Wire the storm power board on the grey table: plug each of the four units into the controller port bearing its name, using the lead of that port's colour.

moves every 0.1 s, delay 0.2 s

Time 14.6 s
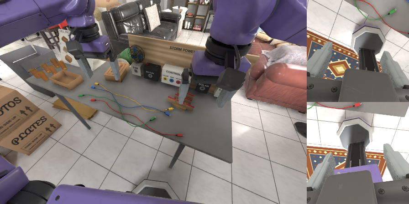C549 R531556306500600500599500489094e601517262 L454559340500600500599500489094e395524283

hold
B500500506
B500500521
L499500500 B500500541
R498500500 B500500554
B500500556
L498500499 B500500546
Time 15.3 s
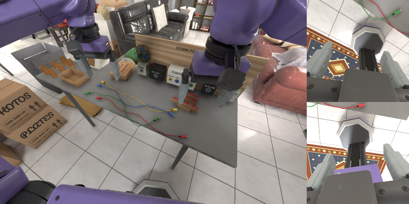C549 R531556306500600500599500489094e601517260 L453559340500600500599500489094e395524285

B500500527
B504500509
L504499500 B516500499
B532500498
B546500498
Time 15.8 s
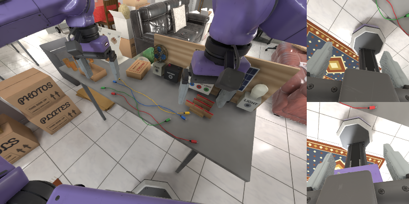C548 R531556306500600500599500489094e601517262 L453559340500600500599500489094e395524283

R500502508 B556500499
B562500499
B563500499
B557500499
B547500500
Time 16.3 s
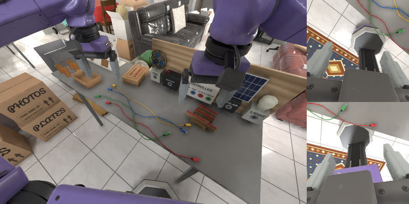C549 R531556306500600500599500489094e600517258 L454559340500600500599500489094e395524279

B534500500
B518500500
B505500495
B499500482
B499500465
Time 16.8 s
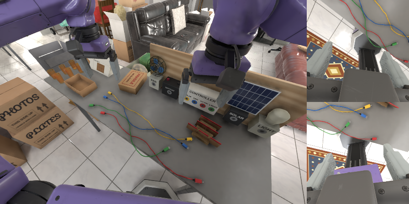C549 R531556306500600499599500489094e601517260 L454560339500600499599500489094e395524281

R502500500 L502500500 B500500448
R503502503 L503502504 B500500436
B500500428
B500500425
B500500427
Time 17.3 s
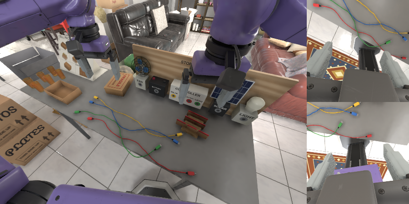C549 R531556306500600500599500489094e600517264 L454560340500600500599500489094e393524280

R500499498 L500499499 B500500432
B500500442
B500500455
L499500500 B500500472
B500500488
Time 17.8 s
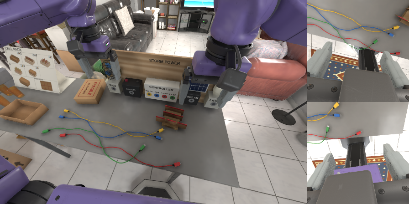C549 R531556306500600500599500489094e600517263 L454559340500600500599500489094e394524282

R498499500 L497500498
hold
R498500501
hold
hold
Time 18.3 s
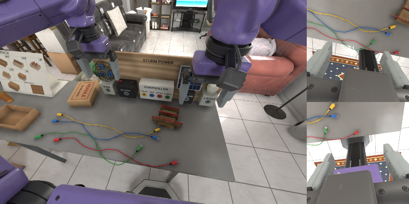C549 R531556306500600500599500489094e601517262 L454559340500600500599500489094e395524283

hold
hold
R499501500500501500460 L498501500500499500460
R496507502501505500460 L490507501501496500460
R493514504503510500460 L480513502503491500460
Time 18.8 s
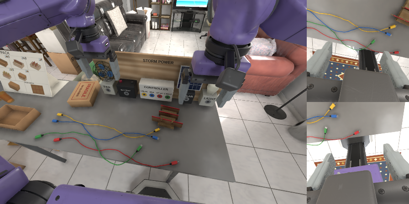C549 R531556306500600500599500489089e601517262 L454559340500600500599500489094e395524283

R488523506504517499478 L466522503504485500473
R484530508505522499500 L455528504505480500500
R482534509506525498500 L448533504506477500500e464532482
R481536509506526498500 L446535505507476501500e464537481
R482537509506527497500 L446536505507476501500
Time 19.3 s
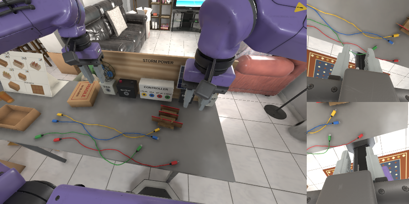C549 R527563308501600504596500472032e599517264 L444566341500600504600500504032e388528280

R483537509506527497500 L445536505507476502500e469543482
R483537509506527497500 L445535505506475502500e471546482
R483537509506527496500 L444535504506475503500e475547483
R482536509506527496500 L444536504506475503500
R483536509505527496500 L444536504506475504500
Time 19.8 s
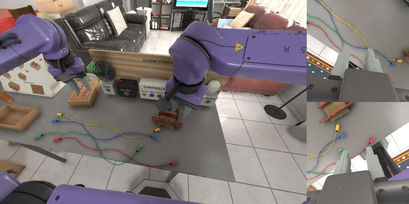C549 R521576311508599510581499441032e594517270 L423579343496599512594499535032e376543273

R483536508505527496500 L443536504506475504500
R483537508505527495500 L443535504505475505500
R483537508504527495500 L443535503505476505500
R483537508504527494500 L443535503505476505500
R483536507503527494500 L443536503505476505500
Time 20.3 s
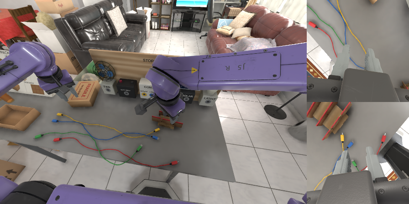C549 R514590315518598512555500417032e582517278 L402592344487598517577500563032e368560266

R483536507503527494500 L443536503504475506500
R483536507502527494500 L443536503504475506500
R483537507502527494500 L443535502503475507500e498514490
R483537506501527494500 L443535502503475507500e499509492
R483537506501527494500 L442535502503475507500e500505495
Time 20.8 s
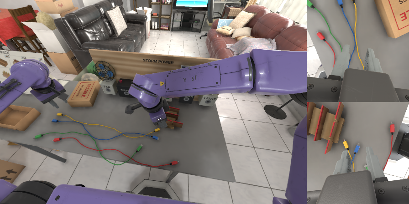C549 R508604318529595506523499403032e567521286 L380606346475596516554500584032e367573260

R483536505501527493500 L442535502503475507500
R482538505500527493500 L443536502502476507500
R483543505500526494500 L448541501501478507500
R484549504499523495500 L455545501501481506500
R489549503500517496500 L469544501501487504500
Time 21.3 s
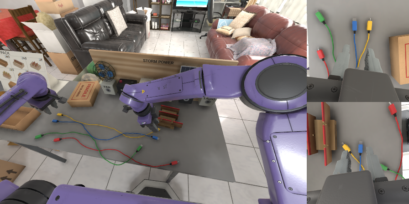C549 R501618320538592495487500401032e552530294 L359620346463593509524500597032e366575259

R493544502500510498500 L482539501
R497531500 L493527500
L498514500501499501500
hold
hold
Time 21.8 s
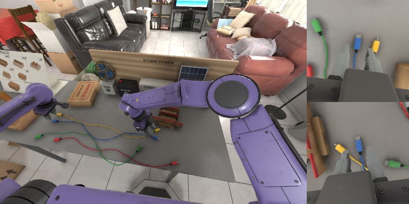C549 R498634321541590487469500405032e544543299 L349635346459591504510500600032e367573261

hold
hold
R502510500e498503500 L498510500
R504520499 L496520500
R506529498500499500500 L493529500
R507533497 L492533501
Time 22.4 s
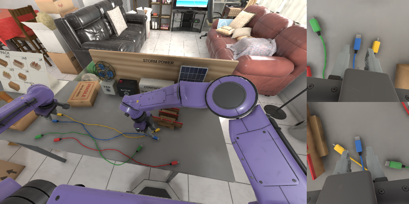C549 R498636321540591487469500405032e543544299 L349636347458591504509500600032e367573262

R507530498 L493529501
R506525498 L494524500
R504515498e504512505 L497514500500500500500
R502508499e503507503 L498508499
Re503504502
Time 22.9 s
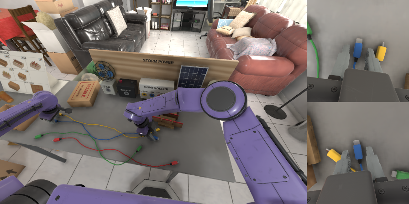C549 R500647320540591487470500405032e543550301 L346647347458591504509500600032e367570265

hold
L500500500
hold
R500500500500500500468 L500500500500500500468
hold
hold
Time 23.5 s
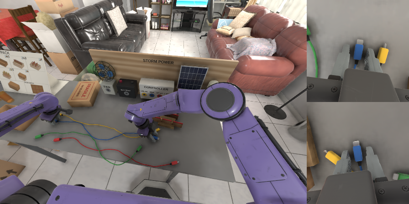C549 R501648320540591487470500405032e544552302 L346648347458591504509500600032e368570266

hold
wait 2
R499485500 L502485500
R499470502500498500500 L505470501500502500500
R499455507500492500500 L514455505500508500500
R500449512500485500500 L523449508500514500500
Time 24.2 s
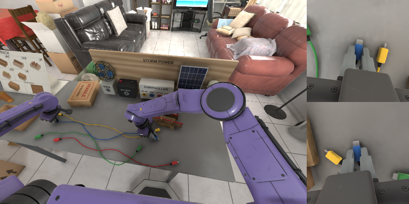C549 R500647320540591487470500405013e544551301 L346647346458591504509500600014e368570265

R502453518500478500500 L531452513500520500500
R503459522500475500500 L534459515500524500500
R504466524500473499500 L536466516500526500500
R504470524500473499500 L536470517500526500500
R503472523500472499500 L537472516500526500500
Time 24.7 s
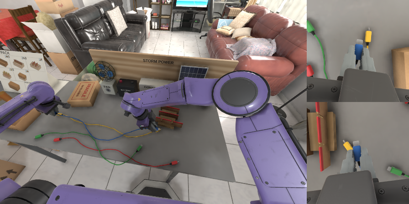C549 R501630325542591496491500400013e545541298 L355630351460591512529500596014e367573261

R503473523500472500500 L537472516500526500500
R503473523500472500500 L538472516500527500500
R504473524500473500500 L538473516500527500500
R503473524500473500500 L538474516500527500500
R502474523500473500500 L537475516500526500500
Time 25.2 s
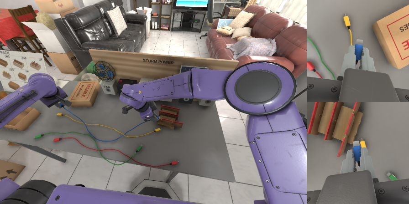C549 R502619334541591511527500404013e547534295 L369619357466591525560500580014e367572261

R501478523500472500500 L538479516500526500500
R499484523500472500500 L538484516500526500500
R497492523500472500500 L539492515500527500500
R495501523501472500500 L540500515500527500500
R492510523501473500500 L541510514500527500500
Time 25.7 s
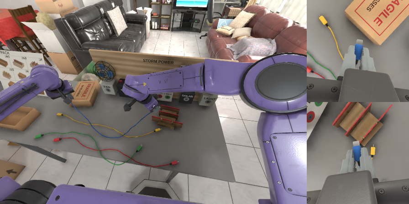C549 R502611343534591525559500419013e552529293 L383611363476591535583501555014e367567264

R490518523501473500500 L541518514500526499500
R488524523500473500500e500515509 L541523513500526499500
R486528523500472500500 L541527513500526499500
R485530522500472500500 L541529513501527499500
R485531522500472500500 L542531514501527500500
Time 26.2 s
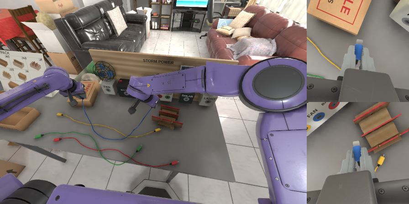C549 R499616352524591535584500445013e554532295 L398616368490591540597500524014e369562269

R487531527500473500500 L542531518500526500500
R490531532500475501500 L540531524500524500500
R495526536500482501500 L531526530500517499500
R499519536500489501500 L521519532500511499500
R502511527 L512511525
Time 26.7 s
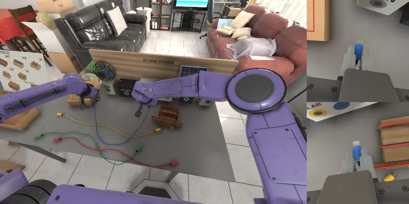C549 R494627361510591541597499477013e554541300 L414627375503591541600501490014e374557278

R502505515501498500500
R501501506 L502501506
R500499501
hold
hold
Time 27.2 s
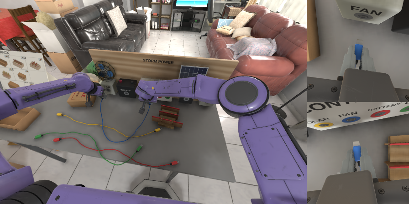C549 R494631370507591542599500484013e553547302 L418631382507591541599500484014e380554287

R501500507 L501500508
R501501514 L502500515
R502501519 L503499521
R503501522 L503499523
R503500521 L503499521
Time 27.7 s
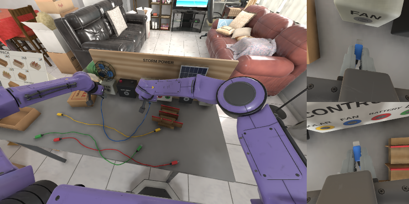C549 R494631372507591542599500484013e553548302 L418631384507591541599500484014e381554289

R503500518 L503499518
R503499514 L502499514e508503510
R502499512 L502499512
R502500511 L502500511
R502500511 L502500511
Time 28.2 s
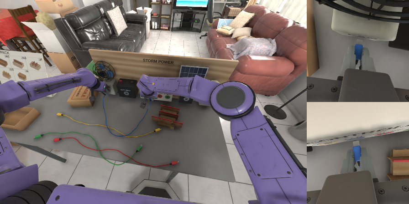C549 R495631379507591542599500484013e551553303 L419631392507591541599500484014e386553295

R502500512 L502500512501500500500
R503500515 L502500515
R503500517 L502500517
R503501518 L502500518
R503500519 L502500519
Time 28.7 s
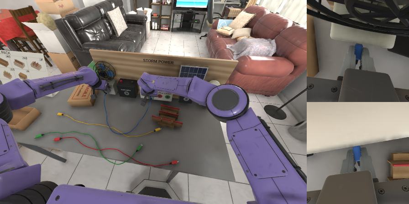C548 R496631383507591541599500484013e549555305 L420631395507591540599500483014e388554299

R503500521 L503500521
R502501517 L502500515
R501502508 L501501509
R500502503 L500501503
R500502498 L500501499
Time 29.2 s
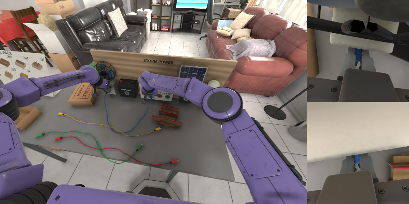C548 R496631386507591540599499484014e547558306 L420631398507592539599500484014e391555303

R500502497 L500501498
L499501498
R500501498 L500500499
hold
hold
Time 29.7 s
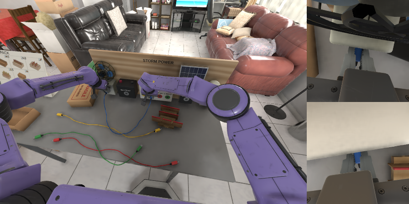C549 R496631383507590542599500484013e549555304 L420631395507591542599500484014e389554298

R500501499499500500510 L500500500500500500518
R500501499499500500509
hold
R500499500 L500499500
R501498500 L500498500
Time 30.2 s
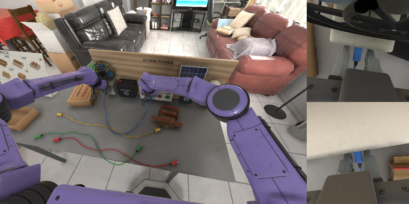C549 R496631382507591542599500484022e549555304 L419631395507591542599500484032e388554298

R500496499 L500496499
R500490495 L499486493
R499484490500501500500 L495476486500498500500e487494484
R499476481500504500500 L485471479500491500500e481493476
R500472473500508500500 L473473475500484500500
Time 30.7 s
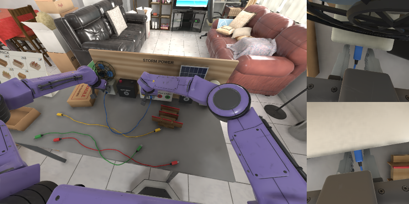C549 R495630382507591542599500484022e549554303 L419629394507591542599500484032e388553297

R502477468500512500500 L464482475500478500500
R503486466500516500500 L459492478500475500500
R504494467500518500500 L458499480500473500500
R505500468500520500500 L458502482499473500500
R505502469499520500500 L458503482499472500500
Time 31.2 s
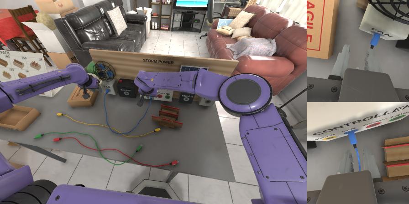C549 R496622372512591541596500472022e552545301 L408621386498590543600500506032e381551288

R505503469499520500500 L458503481500472500500e489505484
R505503469499520500500 L458503481500472501500e489507484
R505503468500520499500 L457503480500472501500
R505503468500520499500 L457502481500473501500
R505503468500520500500 L457503480500473500500
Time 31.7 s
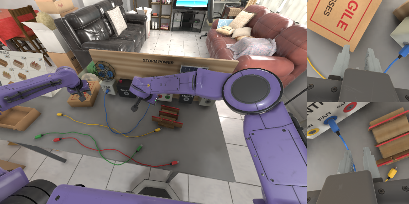C549 R498622360521591536586500448022e551540299 L393622379483591539591500541032e376552281

R505503468500520500500e494491494 L458503480500473500500
R505503468500520500500 L459503480500472500500
R505503468500520500500 L459503480500472500500
R505503469500520500500 L458503480500472501500
R505503468499520500500 L458503480500473501500
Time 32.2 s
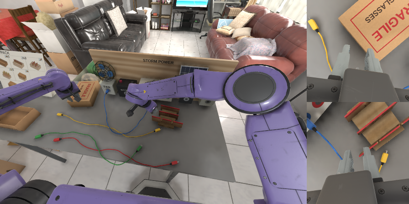C549 R499624348530591530569500428022e549537297 L377623372471591530571499570032e373555276

R504503468499520500500 L459503480500473501500
R504505468499520500500 L459503480500473500500
R504508469500519500500 L460504479499472500500
R504517472500517500500 L461511480499473500500
R503525477500514500500 L464519481499475500500e500505502
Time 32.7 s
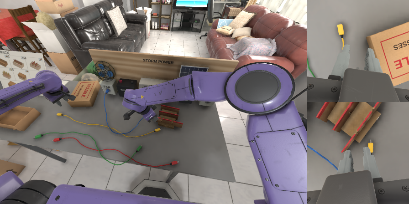C549 R501625336537591520549500413022e548535296 L361625364462591518542499591032e371557273

R503529485 L474528486500482500500e501505506
R501527492 L484532491e501506506
R500519497 L493525496e502502507
R500511499500501500500 Le501502504
L500506499
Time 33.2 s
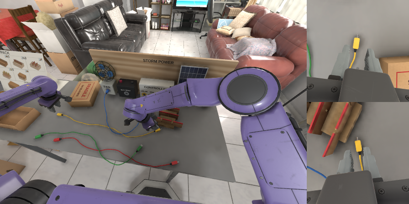C549 R502634329540591515535500406022e547538297 L350633358459591507517500599032e372558274

hold
hold
hold
R502509500 L498509501
R505518501 L497519501500499501500
R507528501 L495528501
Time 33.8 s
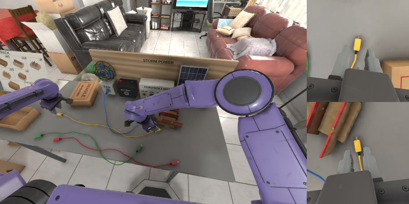C549 R502636329540591515535500406022e547540298 L350636358459591507517500599032e372559275

R508531503 L494531501
R506528502 L494528501
R505523501 L495523501
R503514500500499500500 L497514500
R502508500
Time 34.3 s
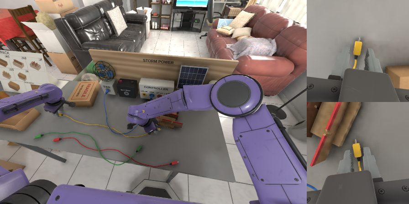C549 R504644330540591514534500406022e546545300 L348644358458590506516500599032e374559279

hold
L500501500
hold
hold
R500500500500500500477 L500500500500500500468
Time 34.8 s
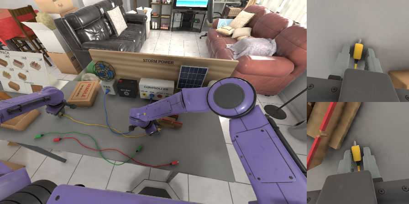C549 R505648330540591515535500406022e546547301 L347648359458590507516500599032e374559281

hold
hold
hold
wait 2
R508486498500503500500 L505491494500503500500
R515472496500505500500 L511481488500507500500e485508469
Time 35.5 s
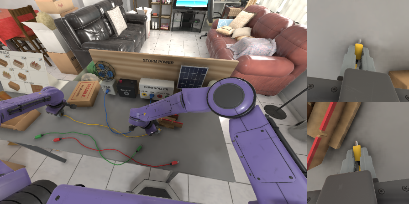C549 R505648330540591515535500406013e546547301 L347648359458590507516500599014e374559281

R526455494500506500500 L522469480499513499500e477525449
R532446492500504500500 L534462477499518499500
R534447493500498500500 L548460479500522500500
R533454495499492500500 L558462485500525500500
R531464499499485500500 L566466490501527501500
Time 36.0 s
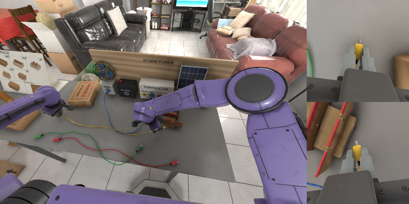C549 R512636329540591513531500405013e553539299 L353640353460591511529500596014e369565269

R528473501499480499500 L570469494500528501500
R526478502500477499500e529476481 L573472495500528501500
R524480502500476499500 L575474495500528500500
R523481503500475500500 L576475495500528500500
R523481503500475500500 L576476495499528499500
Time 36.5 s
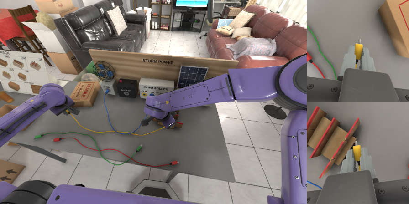C549 R523623328537591521550500413013e567528292 L378628350466590525559500581014e367579257

R524482503500475500500 L577476495499528499500
R525482503500476500500 L577476495499528499500
R527483504500476500500 L579478496499528499500
R529485505500477500500 L579479497500528500500e512448530
R536489508500478500500 L581484501500527500500e519443537
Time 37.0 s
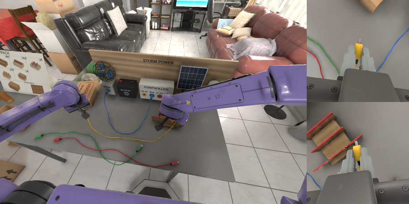C549 R531617329528591531575500434013e579522284 L406619348477590536584500555014e367572262

R543493512500480500500 L583488505500526500500
R551497517500483499500 L584494510499525499500
R557501521500485499500 L584498514499524499500
R558505524500487499500 L584502517499523499500
R556508525500489500500 L583504519499522499500
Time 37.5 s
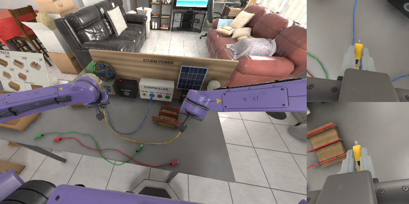C549 R546613334518591538590500456013e596522274 L435613350489590541597501524014e374550276

R548511527 L584507521500522499500e555479550
R536515528500496500500 L583509523500522498500e555490548
R515521532 L579515526500522498500e554501546
R493527536 L571522530500520498500e552509543
R472532539501495500500 L552533532e544518538
